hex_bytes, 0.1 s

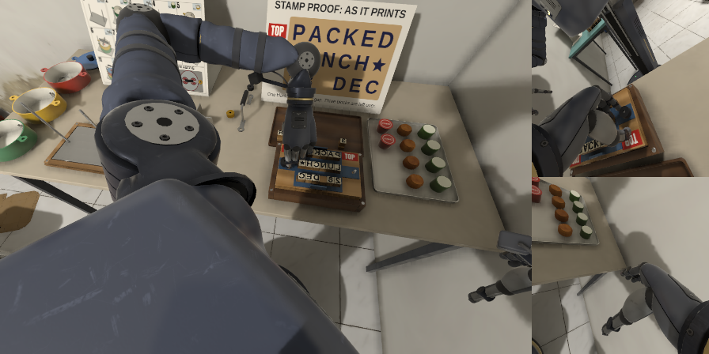R 420 437 40, 0 100 0, 83 0 56, 96, tips 15 -12 123, 21 106 124, 4 106 125, -13 107 122, -28 104 102. L 60 470 336, 0 100 0, 4 0 100, 22, tips 15 -22 124, 14 -75 125, 7 -43 74, -10 -40 66, -21 -39 60. Base. Head 56 60. Camera 548, 0 87 50, 100 0 0

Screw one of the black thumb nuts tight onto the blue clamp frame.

8008008008008008000008008008008008008008008008008008008008008008008227F8801800800800CB380080080080380E802800800800800800800800800800800800800800800
